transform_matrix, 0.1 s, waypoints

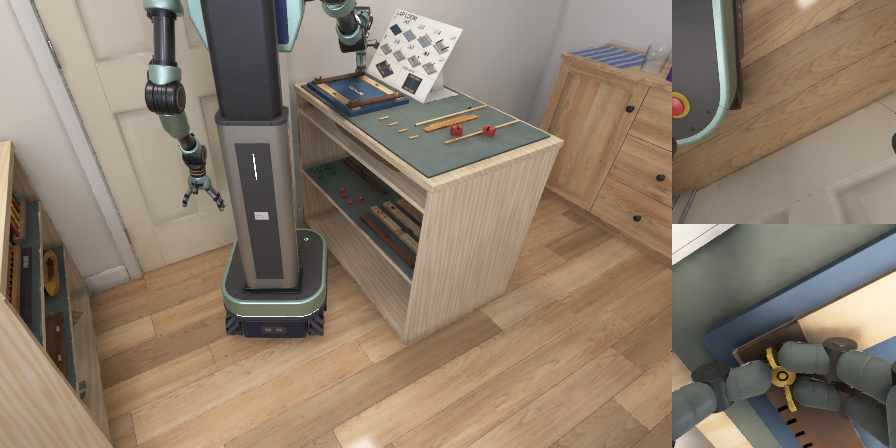R 616 -357 845, 0 0 -100, -100 -7 0, 7, tips 0 -15 130, 12 6 129, -12 12 131. L 80 286 488, 0 6 -100, 3 100 6, 126, tips 0 75 145, 12 -74 147, -12 -74 147. Base. Camera -1280 -248 1480, 78 0 -62, 0 -100 0
right matrix: 0.075 -0.997 -0.001 0.616 -0.997 -0.075 -0.005 -0.357 0.005 0.001 -1.000 0.845; gripper: 0.007; thumb: 0.000 -0.015 0.130; index: 0.012 0.006 0.129; middle: -0.012 0.012 0.131
left matrix: -1.000 0.027 -0.005 0.080 0.026 0.998 0.061 0.286 0.006 0.061 -0.998 0.488; gripper: 0.126; thumb: 0.000 0.075 0.145; index: 0.012 -0.074 0.147; middle: -0.012 -0.074 0.147
base: 0.000 0.000 0.000

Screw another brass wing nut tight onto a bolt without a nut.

right matrix: 0.202 -0.979 -0.001 0.616 -0.979 -0.202 -0.003 -0.357 0.003 0.002 -1.000 0.857; gripper: 0.017; thumb: 0.000 -0.021 0.129; index: 0.012 0.014 0.130; middle: -0.012 0.019 0.131
left matrix: -1.000 0.023 -0.004 0.081 0.023 0.998 0.060 0.285 0.005 0.060 -0.998 0.488
